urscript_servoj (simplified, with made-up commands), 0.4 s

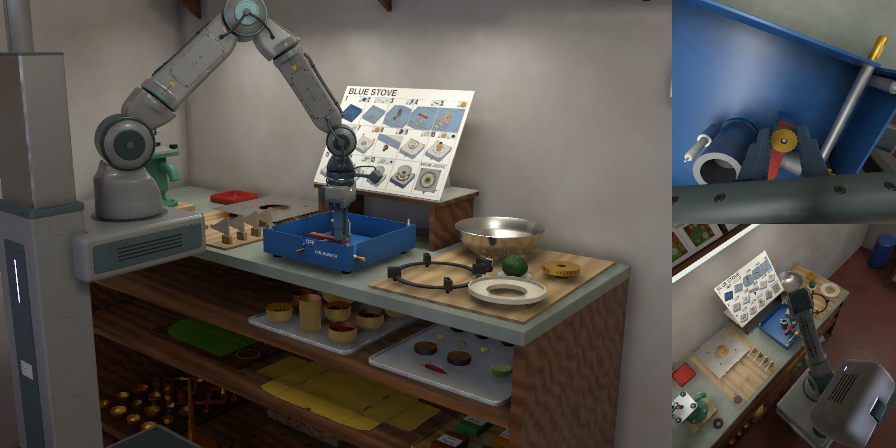R joints 24 41 -14 109 18 33 16, 458 -274 71, -1 1 -100, -91 -42 0, 26. Torso joints 518. Base. Camera -855 -1404 508, 73 64 -23, 66 -75 0
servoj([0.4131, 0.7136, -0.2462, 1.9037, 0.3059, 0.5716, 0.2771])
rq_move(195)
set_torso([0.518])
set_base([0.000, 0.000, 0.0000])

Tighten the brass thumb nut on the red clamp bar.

servoj([0.3325, 0.7289, -0.3509, 1.9064, 0.4295, 0.5869, 0.5992])
rq_move(255)
set_base([0.000, 0.000, 0.0001])
